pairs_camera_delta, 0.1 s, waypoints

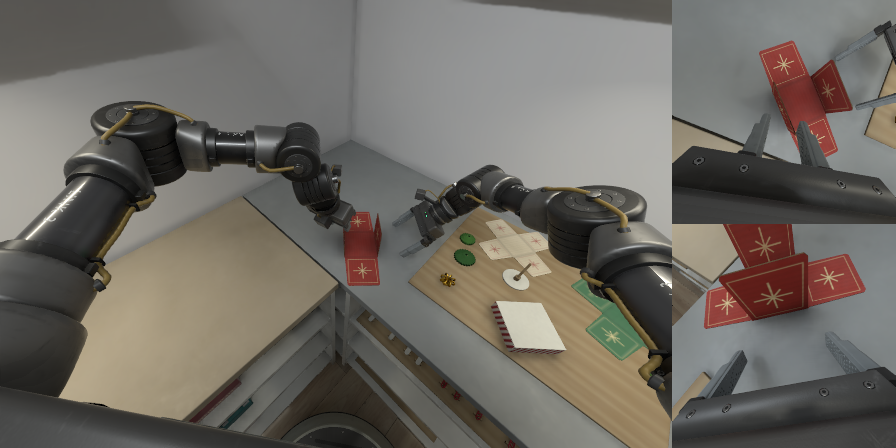R 196 41 774, -67 52 53, -2 -72 69, 110. L 10 -2 691, 25 36 90, 83 39 -39, 38. Base. Camera 1421, 0 -69 -73

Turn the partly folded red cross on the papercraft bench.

R: position x=+0 y=-1 z=+0 rotation rx=+0.0 ry=-0.2 rz=-0.7 | L: position x=+12 y=+10 z=-1 rotation rx=-8.1 ry=-22.0 rz=-17.9 | base forward=+0 left=+0 turn_left=+0.0
